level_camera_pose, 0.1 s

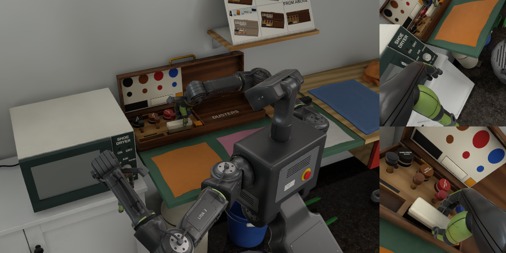R -35 978 1468, 0 100 -1, -41 1 91, 28, tips 17 24 124, 24 68 125, 6 67 125, -10 43 56, -22 42 51. L -209 934 965, 0 100 -9, -11 -9 -99, 96, tips 15 12 123, 21 -106 124, 4 -106 125, -13 -107 122, -28 -104 102. Base. Camera 1056, 0 57 82, 100 0 0
R491744617500600499459501591028t500500500i500500500m500500500r500500500l500500500 L448734491500600491489491401096t500500500i500500500m500500500r500500500l500500500 B500500500

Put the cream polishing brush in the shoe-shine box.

R491746617500600499459500591014t502523494i499489497m500488496
